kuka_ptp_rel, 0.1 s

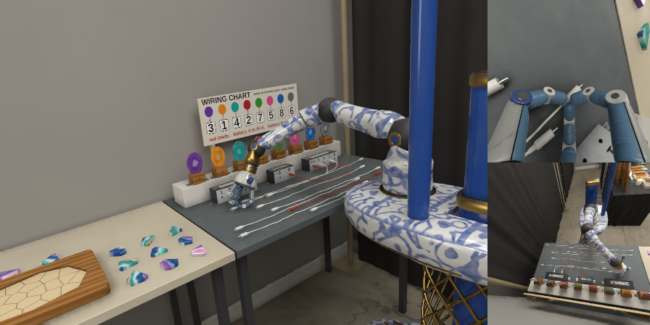R joints 11 76 56 74 -31 43 -4, 583 318 826, -6 55 -83, 83 49 27, 6, tips 0 -11 132, 10 6 131, -9 6 132. Torso joints 543. Base. Camera -491 943 1347, 81 -52 -26, -56 -82 -11

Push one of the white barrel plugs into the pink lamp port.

PTP_REL {A1 0.31, A2 -0.60, A3 0.20, A4 0.35, A5 0.24, A6 0.31, A7 0.09}
GRIP(0.0)
SET_index({index_x 0.9, index_y 0.6, index_z 1.2})
